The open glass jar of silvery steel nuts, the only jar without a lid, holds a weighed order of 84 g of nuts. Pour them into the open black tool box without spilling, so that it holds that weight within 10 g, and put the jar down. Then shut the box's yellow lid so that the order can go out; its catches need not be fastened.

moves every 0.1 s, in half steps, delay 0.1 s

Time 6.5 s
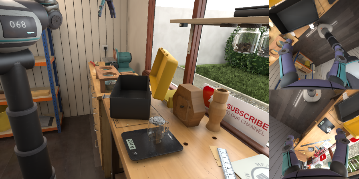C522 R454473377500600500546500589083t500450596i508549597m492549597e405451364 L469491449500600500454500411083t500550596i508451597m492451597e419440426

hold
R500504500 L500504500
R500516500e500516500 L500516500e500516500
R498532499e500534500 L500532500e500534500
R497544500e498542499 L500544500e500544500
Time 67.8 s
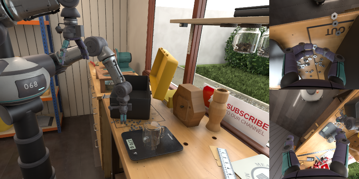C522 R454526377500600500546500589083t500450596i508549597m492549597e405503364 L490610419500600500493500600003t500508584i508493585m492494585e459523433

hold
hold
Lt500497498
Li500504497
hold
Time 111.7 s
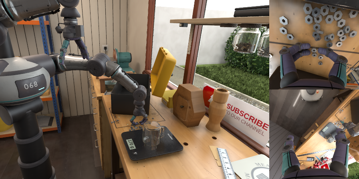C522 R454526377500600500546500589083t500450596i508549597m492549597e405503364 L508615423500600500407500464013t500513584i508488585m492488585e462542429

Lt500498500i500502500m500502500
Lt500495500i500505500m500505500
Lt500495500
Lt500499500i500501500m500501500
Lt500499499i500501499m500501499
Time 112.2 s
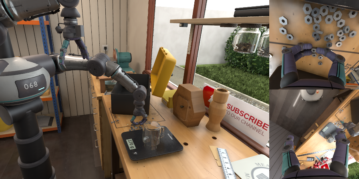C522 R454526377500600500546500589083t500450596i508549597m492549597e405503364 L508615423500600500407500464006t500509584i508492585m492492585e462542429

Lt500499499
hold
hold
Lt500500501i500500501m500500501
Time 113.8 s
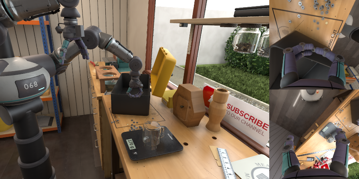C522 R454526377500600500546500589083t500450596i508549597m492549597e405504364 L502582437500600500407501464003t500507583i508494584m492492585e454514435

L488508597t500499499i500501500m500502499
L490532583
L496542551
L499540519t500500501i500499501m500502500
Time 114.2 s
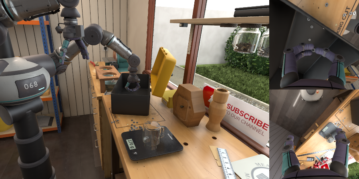C522 R454526377500600500546500589083t500450596i508549597m492549597e405503364 L500586456500600500407500464003t500507583i508494584m492492585e454511447

L499524504i500499501
L498508499
Lt500499500
hold
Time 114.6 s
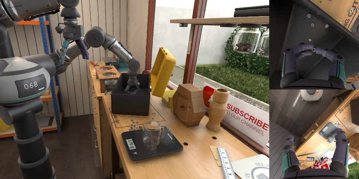C522 R454526377500600500546500589083t500450596i508549597m492549597e405504364 L500590458500600500407500464004t500508585i508494585m492493585e456514449

Lm500502499
hold
Lt500498499
Lm500503499
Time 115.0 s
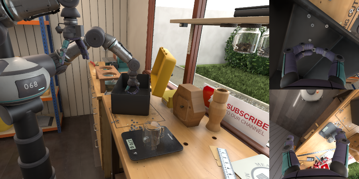C522 R454526377500600500546500589083t500450596i508549597m492549597e405504364 L500590458500600500407500464003t500508585i508494585m492493585e456514448

hold
hold
hold
hold
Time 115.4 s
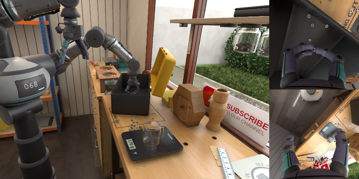C522 R454526377500600500546500589083t500450596i508549597m492549597e405504364 L500590457500600500407500464003t500508585i508494585m492493585e456514448

hold
L500480500500498500500t500500498i500498500m500501498
L500460493500496500500t500504498i500495500m500497498
L507452463500490500500t500505498i500495500m500496498
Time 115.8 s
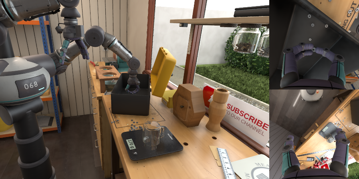C522 R454526377500600500546500589083t500450596i508549597m492549597e405504364 L500588458500600500407500463003t500508584i508493585m492493585e455513448

L516454433500484500500t500505499m500495499
L522472410500482500500t500502501m500497501
L522494400500482500500
L522516403500480500500
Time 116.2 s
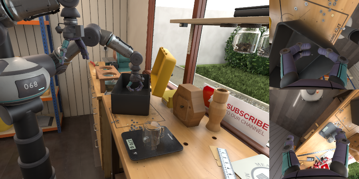C522 R454526377500600500546500589083t500450596i508549597m492549597e405503364 L503580442500600501412501452013t500513583i508489585m492489584e453512440

L520538413498482499500
L513566443497488500500
L506590475499494502500
L502602494500496500500
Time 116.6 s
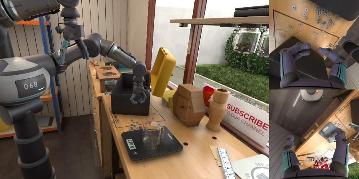C522 R454526377500600500546500589083t500450596i508549597m492549597e405503364 L507591426500600500418500443013t500512584i508488585m492488585e457521430

L500600500
L500578500
L499552502
L499526502
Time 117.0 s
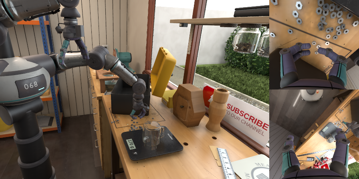C522 R454526377500600500546500589083t500450596i508549597m492549597e405504364 L507610426500600500419500442013t500512584i508488585m492488585e461534429

L498508499
hold
hold
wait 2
L500510500500498500500
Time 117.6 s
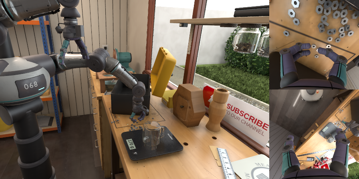C522 R454526377500600500546500589083t500450596i508549597m492549597e405504364 L507612426500600500419500442013t500512584i508488585m492488585e462537429

L500518500
L499518502
L499512502
hold
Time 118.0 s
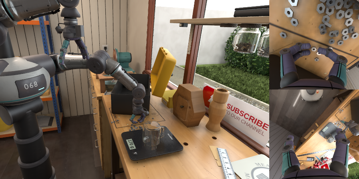C522 R454526377500600500546500589083t500450596i508549597m492549597e405504364 L507615426500600500419500441013t500512584i508488585m492488585e462539429

hold
Lt500498500i500502500m500502500
Lt500495500i500505500m500505500
hold
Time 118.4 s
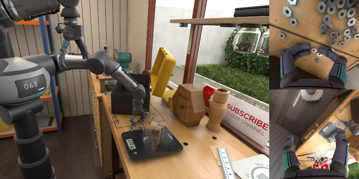C522 R454526377500600500546500589083t500450596i508549597m492549597e405503364 L507616426500600500419500441013t500512584i508489585m492488585e462540429

Lt500499499i500501499m500501499
Lt500499499i500501499m500501499
Lt500499499
Lm500501500
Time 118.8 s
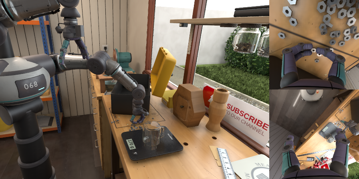C522 R454526377500600500546500589083t500450596i508549597m492549597e405504364 L507616426500600500419500441006t500509583i508492584m492492584e462540429

Lt500500501i500500501m500500501
hold
L500498500t500499500i500501500m500501500
L500494500t500498499
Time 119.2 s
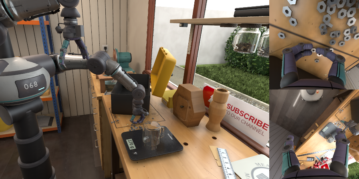C522 R454526377500600500546500589083t500450596i508549597m492549597e405504364 L507616426500600500419500441005t500509584i508492584m492492584e462540429

L500490500
L497482500m500502499
L493448507t500501500m500501500
L487414515t500499500i500501500
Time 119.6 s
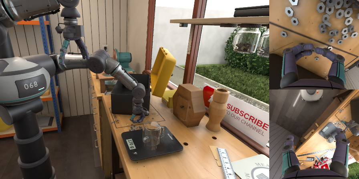C522 R454526377500600500546500589083t500450596i508549597m492549597e405504364 L507613426500600500419500441004t500507583i508493584m492492585e462538429

L483398520
L483398524m500501499
L483406537m500502499
L483418554m500501499
